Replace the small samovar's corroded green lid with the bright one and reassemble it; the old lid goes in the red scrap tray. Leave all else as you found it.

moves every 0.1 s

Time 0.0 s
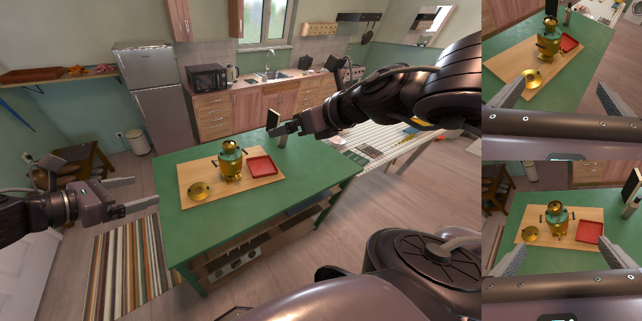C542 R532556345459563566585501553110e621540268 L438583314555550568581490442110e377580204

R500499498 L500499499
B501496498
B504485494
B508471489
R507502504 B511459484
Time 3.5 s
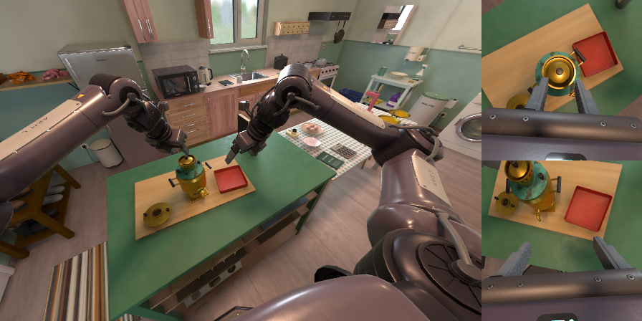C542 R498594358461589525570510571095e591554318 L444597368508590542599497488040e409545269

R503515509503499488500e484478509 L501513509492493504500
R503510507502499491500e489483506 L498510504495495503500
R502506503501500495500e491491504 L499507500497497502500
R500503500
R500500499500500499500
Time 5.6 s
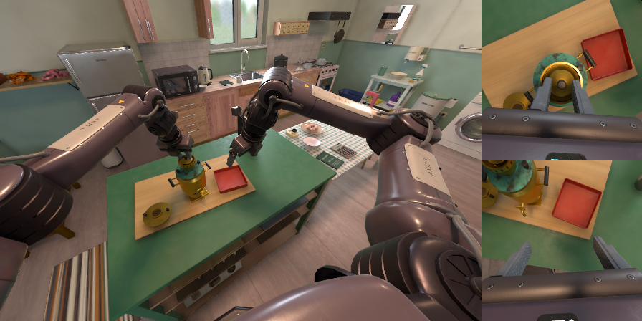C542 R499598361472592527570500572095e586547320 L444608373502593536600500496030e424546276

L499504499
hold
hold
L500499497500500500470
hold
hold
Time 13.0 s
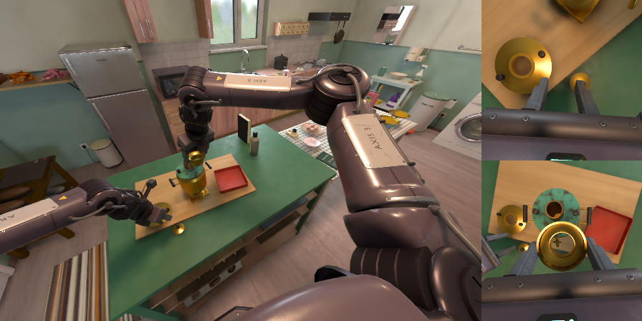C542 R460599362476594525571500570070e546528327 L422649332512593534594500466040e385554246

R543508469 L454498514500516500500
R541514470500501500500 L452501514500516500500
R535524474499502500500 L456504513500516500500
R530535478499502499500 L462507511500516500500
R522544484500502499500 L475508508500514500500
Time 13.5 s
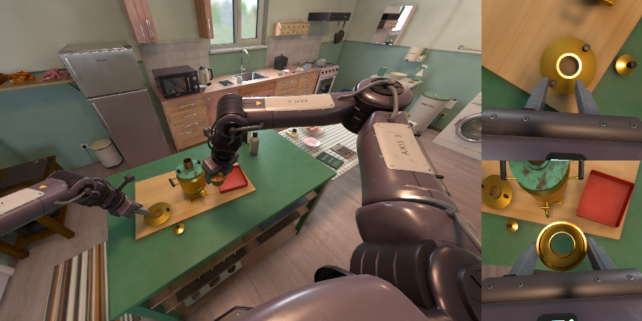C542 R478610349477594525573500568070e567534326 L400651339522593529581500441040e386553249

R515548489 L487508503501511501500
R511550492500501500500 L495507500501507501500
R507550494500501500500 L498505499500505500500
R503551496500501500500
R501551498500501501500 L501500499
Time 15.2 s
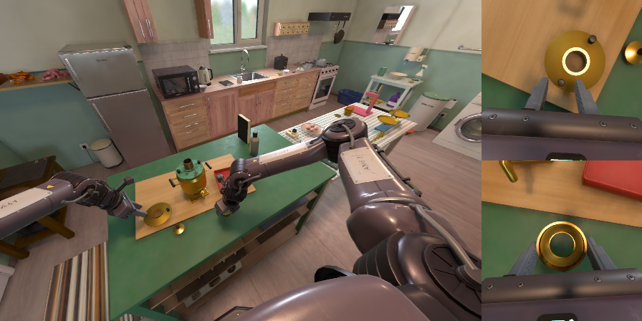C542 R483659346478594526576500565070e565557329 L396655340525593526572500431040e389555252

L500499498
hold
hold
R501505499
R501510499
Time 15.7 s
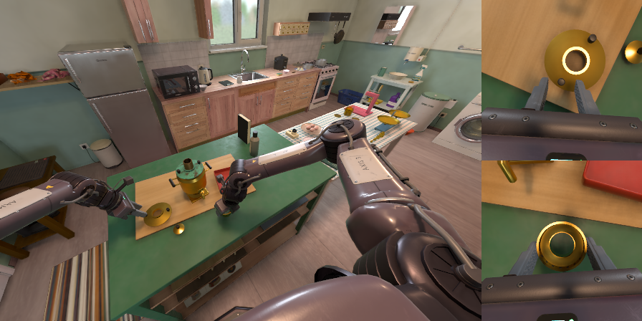C542 R483661346478594526576500565070e564557330 L396655339525593526572500431040e389555252

R500510498
R500508499501501500516
R501504499
hold
R501500499
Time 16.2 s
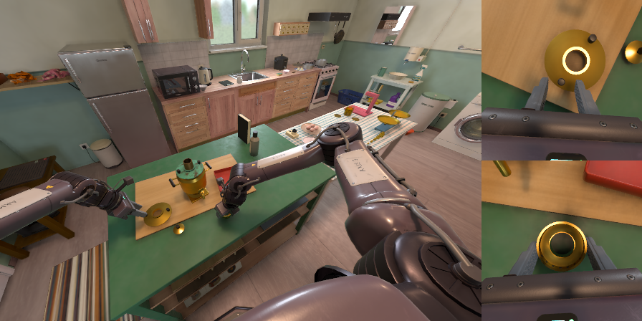C542 R483664346478594527576500564070e563559330 L396655339525593526572500431040e389555252

hold
hold
R500498499
R500494499
R500487498500499501460
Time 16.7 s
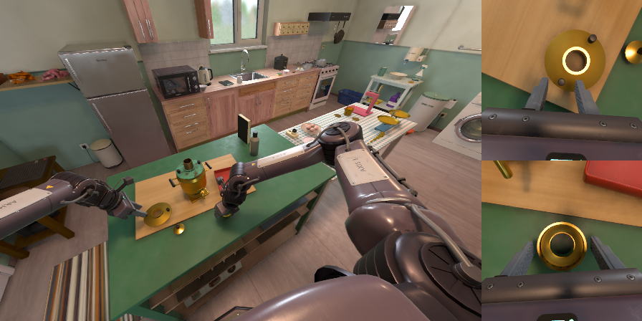C542 R483662345478594527576500565086e563559330 L396655339525593526572500431040e389555252

R501476499500498500460
R501465499500496500460
R500456499500492500460
R500450498500489500500e512475496
R499448499500489500500e511474495
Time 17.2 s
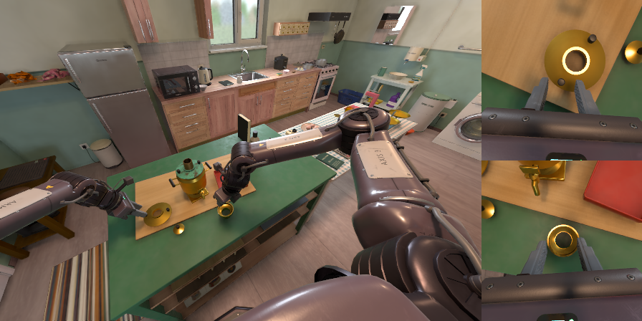C542 R483640345474594523567500575046e570549328 L396655339525593526572500431040e389555252

R498448500500489500500e508478495
R496448503500488500500e506479495
R494448506500487500500
R490452511500485500500
R485457516500484500500
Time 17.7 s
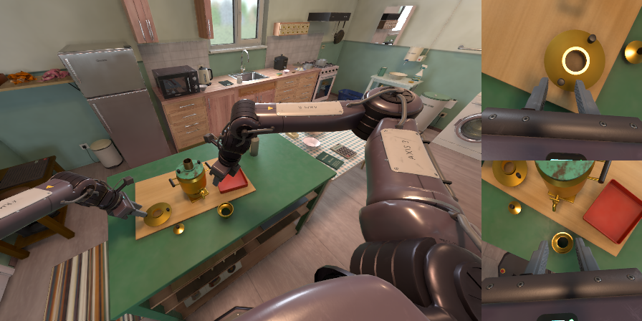C542 R479612350468593516545500589041e574537325 L396655340525593526572500431040e389555252

R481469520500484500500
R478481525500484500500 L500500499
R474491531501485500500
R471497536501487501500e457495506
R469500538500488501500
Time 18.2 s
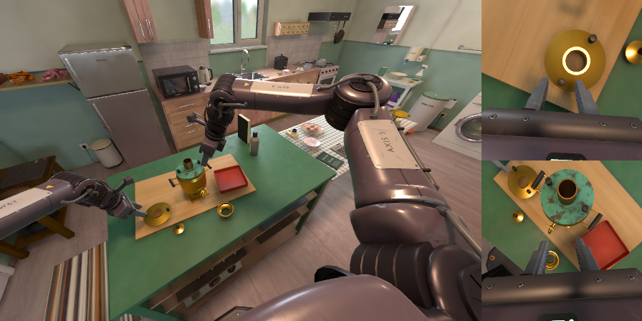C542 R465604367465593506518500598041e558532327 L396655339525593526572500431040e389555252

R470500537501488500500
R474505531501489500500
R481509524501491501500
R490511513501493501500
R498509504501495501500
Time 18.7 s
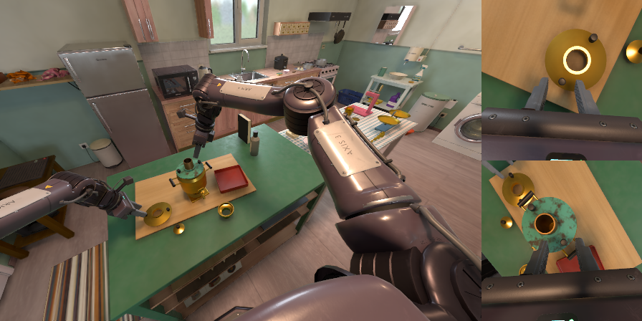C542 R454609380464593500500500600041e536534327 L396655339525593526572500431040e390555252

R502505500
hold
hold
hold
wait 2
R502500498
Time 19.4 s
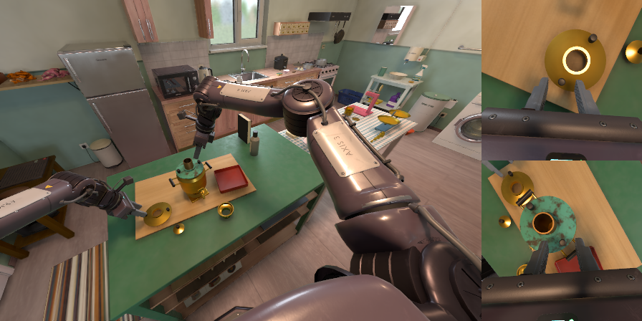C542 R454609380463593500499500600041e535535327 L396655339525593526572500431040e389555252

hold
R502500498
hold
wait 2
R502503498500500500484
R502508498 L501499499500500500485
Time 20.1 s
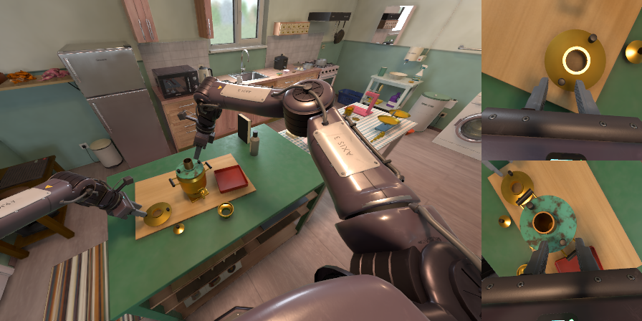C542 R454610380463593500499500600041e536535327 L396655339525593526572500431040e389555252

R501514499500500499500 L502503499
R500519500 L502509499
R500519499 L502514500500501501500
R501516498 L502516499
R502510499500500500500 L502513499
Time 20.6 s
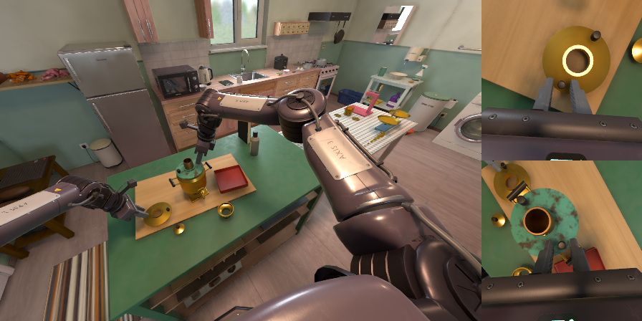C542 R453619380464593500499500600025e534540328 L396659340525593526572500430025e391558254

R502507498 L501508499
R501503498 L501503498
L500501498
R501499498
R501500498500500500475 L501499498500500500475
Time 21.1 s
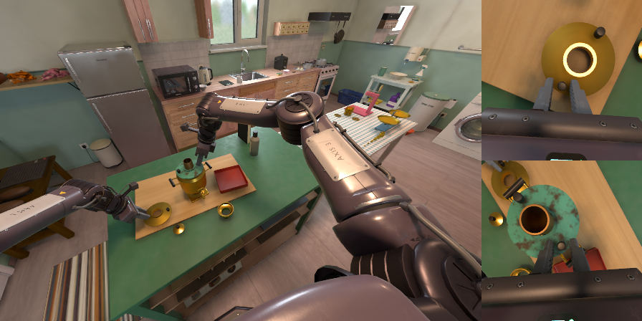C542 R453622380465593500499500600025e534541328 L396663340525593526572501430025e392560254

hold
hold
hold
hold
hold
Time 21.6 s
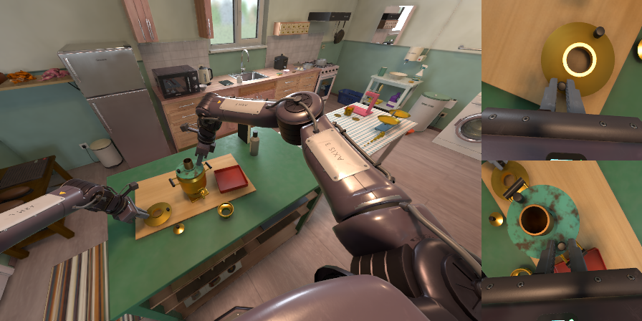C542 R453622380465594500499500600013e533541328 L396663340525593526572500430013e391560254

hold
hold
R502498498
R502493498
R501486499 L501498499
R501477498 L501494499
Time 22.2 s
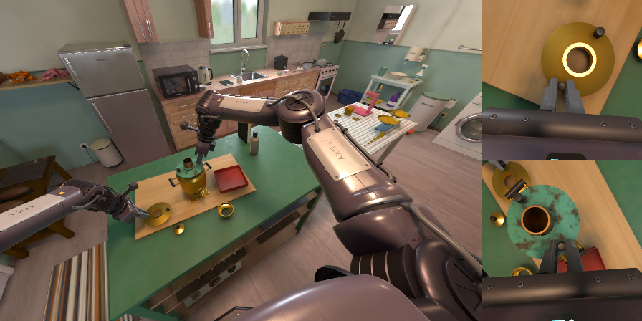C542 R453619380465594500499500600012e534540328 L396663339525593526571500430012e391560254

R501471498 L501487499
R501468498500501501500 L501475499500499500500
R502470497499503501500 L501464498500498499500
R505475499499506501500 L501455498500496499500
R508480500500509500500 L501450499500495500500
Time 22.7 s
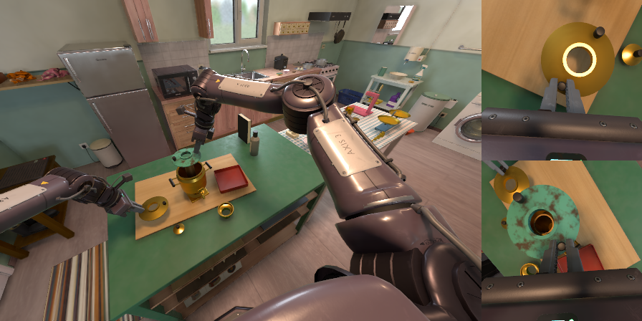C542 R454604381464593501504500600012e535532326 L396648339524593526574500433012e388551250

R515486501500512500500 L502448500500495500500
R522489503500513501500 L503448500500495499500
R533494505500514501500 L505448501500495499500e503475498
R542497506500516500500 L509448504500495500500
R547500507499517500500 L513449507500494500500
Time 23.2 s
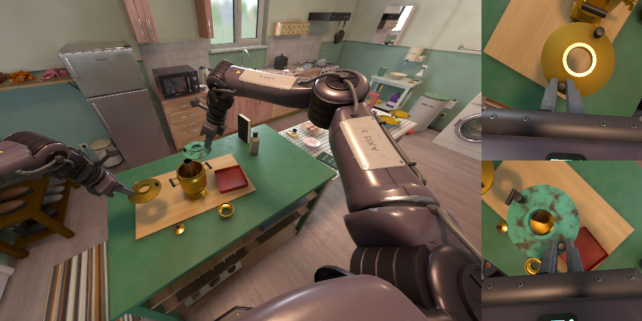C542 R466600383466593510527500596012e551531327 L397623340522593528580500439012e388537246

R546502507499517501500 L518453510500493500500
R540503506500517500500 L525462515500492500500
R532503504500515500500 L532472519501492499500
R524505503500514500500 L537485523501492499500
R519509502500513500500 L540495526501493500500
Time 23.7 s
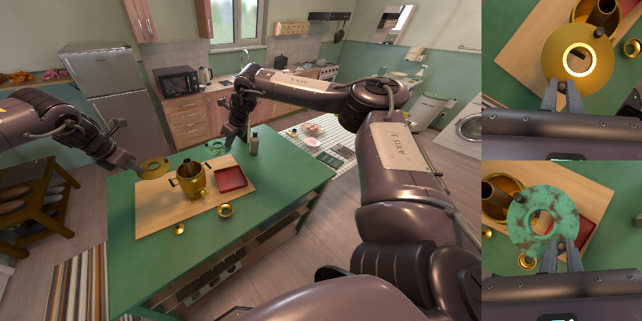C542 R488602387471593520558500581012e566534326 L412602351517593532588500453012e395530253

R516515501500514500500 L543500526500494500500
R515522502500516500500 L542500525500494500500
R513530501500517501500 L537502522501495499500
R510538500501517501500 L529505517501496499500
R506544499501516500500e494517505 L517508509501497500500
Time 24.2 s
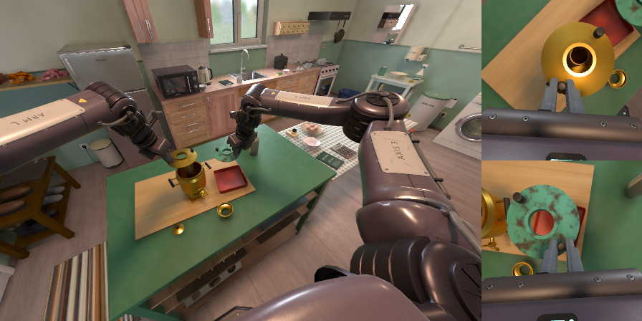C542 R495618389478593528580500560012e570541326 L433604364513594533593500463012e410532267

R502548498500514500500e486518507 L507508503501498500500
R500549498500509500500 L500504499
R500549498 L499501497
R501544498
R502537498
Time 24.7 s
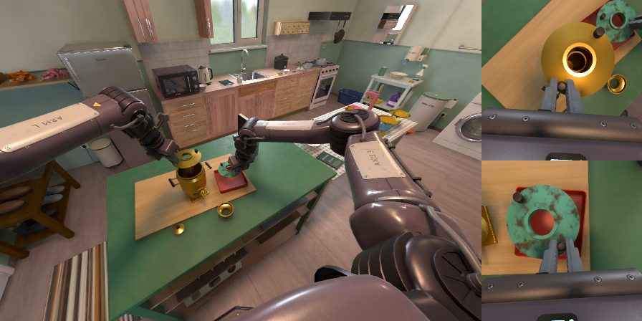C542 R497645389483594531588500548012e566551328 L435607366512593533593500464012e412534268

R501525498
R500514498
R499505498
hold
hold
